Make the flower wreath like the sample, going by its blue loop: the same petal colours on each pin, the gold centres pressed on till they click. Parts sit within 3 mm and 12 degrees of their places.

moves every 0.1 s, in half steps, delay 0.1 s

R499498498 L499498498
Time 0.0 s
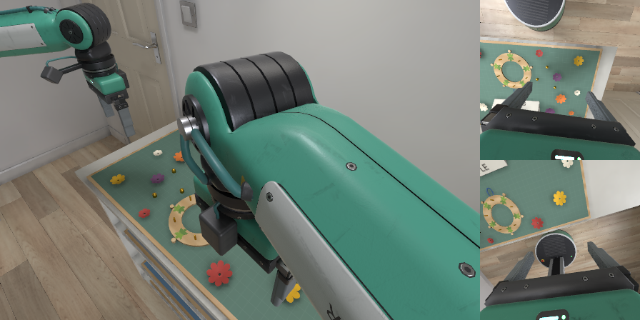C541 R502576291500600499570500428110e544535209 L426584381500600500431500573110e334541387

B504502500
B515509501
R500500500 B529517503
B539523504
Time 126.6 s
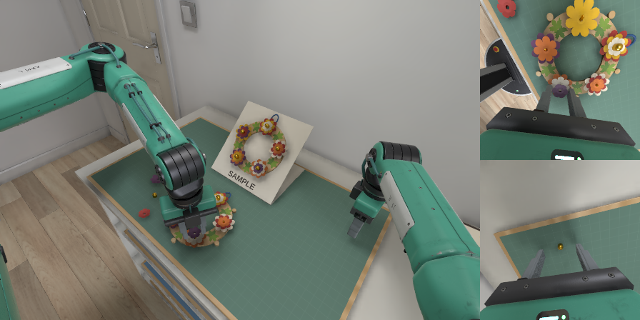C541 R576634345499600500432499427064e551566256 L473631336500600500594500534032e415557405

hold
hold
hold
L497498502
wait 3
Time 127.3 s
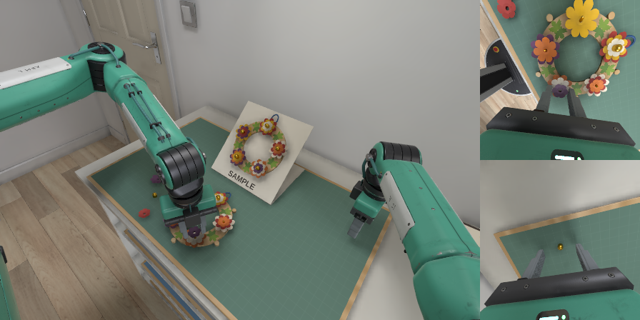C541 R576634345499600500432499427064e551566256 L473631336500600500594500534032e415557406

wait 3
L497504499
L497508499498500501500
L497510499
L498512501
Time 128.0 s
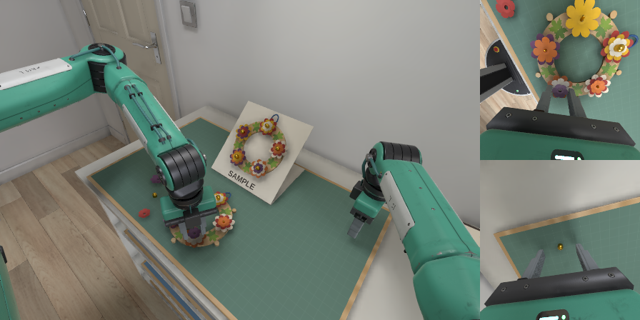C541 R576634345499600500432499427064e551566256 L473633336499600500594501534032e415557406

L498512501
L497510499
L499506498
hold
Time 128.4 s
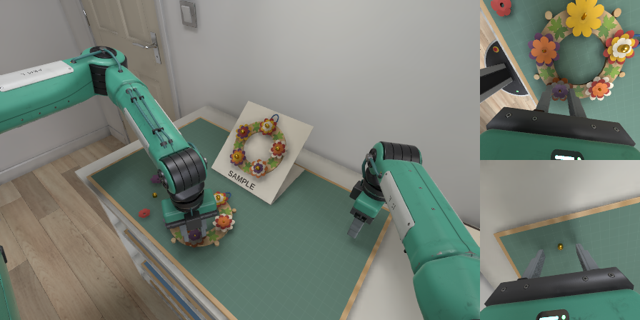C541 R576634345499600500432499427064e551566256 L473635336499600500594501534032e415559406

hold
L497498499
hold
hold
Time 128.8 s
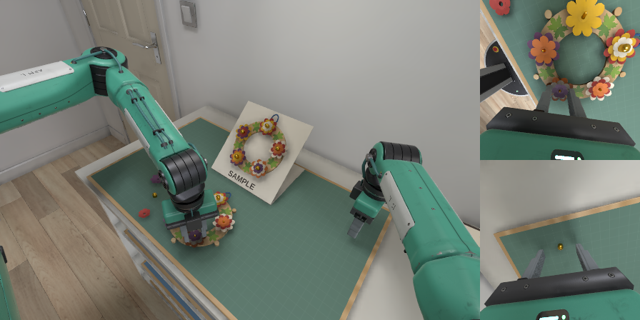C541 R576634345499600500432499427064e551566256 L473635336499600500594501534032e415559406

hold
L497498499500500500506
hold
hold
hold
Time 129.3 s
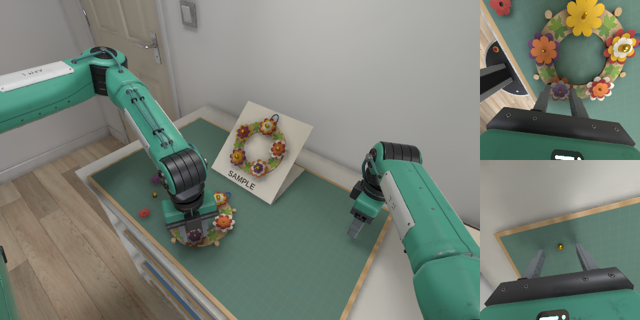C541 R576634345499600500432499427064e551566256 L473635336499600499594501534038e415559406

L493490505
L486476512
L470470528
L449476549500502500500
L433486565502504499500
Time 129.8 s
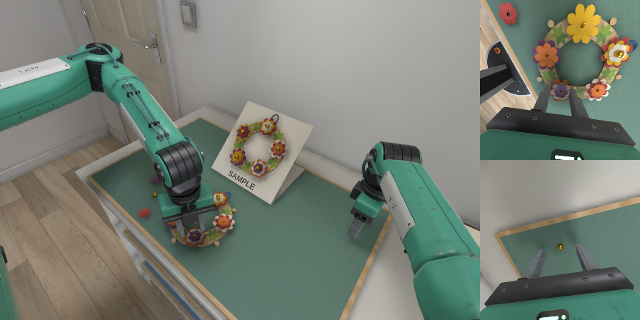C541 R576634345499600500432499427064e551566256 L469631341499600499594501534038e406556410

L428494571502504499500e398486536
L428498571500504500500e395490531
L428498571500504500500e388490524
L428500569501506502500
